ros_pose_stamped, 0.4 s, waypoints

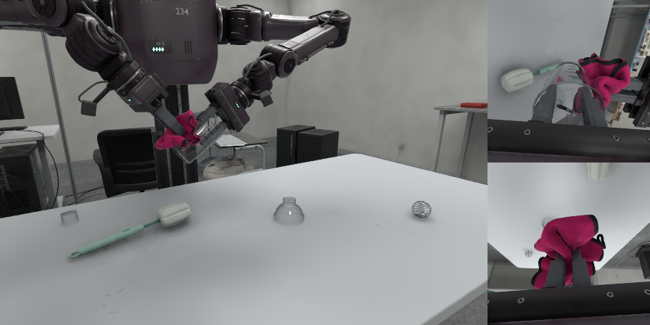R 431 -38 244, -12 63 -77, -96 -27 -7, 8. L 410 15 227, 25 -78 -58, 19 -55 81, 32. Base. Camera 1036 -98 336, -91 31 -27, 33 94 -2
right_pose: {position: {x: 0.4307, y: -0.0378, z: 0.2444}, orientation: {x: -0.757, y: 0.556, z: 0.250, w: 0.232}}
right_gripper: {position: 0.0083}
left_pose: {position: {x: 0.4101, y: 0.0154, z: 0.2273}, orientation: {x: 0.877, y: 0.143, z: 0.067, w: 0.453}}
left_gripper: {position: 0.0320}
base: {forward: 0.0000, left: 0.0000, turn_left: 0.000}

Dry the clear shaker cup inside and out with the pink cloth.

right_pose: {position: {x: 0.4220, y: -0.0390, z: 0.2414}, orientation: {x: -0.738, y: 0.570, z: 0.202, w: 0.298}}
right_gripper: {position: 0.0042}
left_pose: {position: {x: 0.4130, y: 0.0135, z: 0.2315}, orientation: {x: 0.721, y: 0.515, z: -0.138, w: 0.442}}
left_gripper: {position: 0.0463}
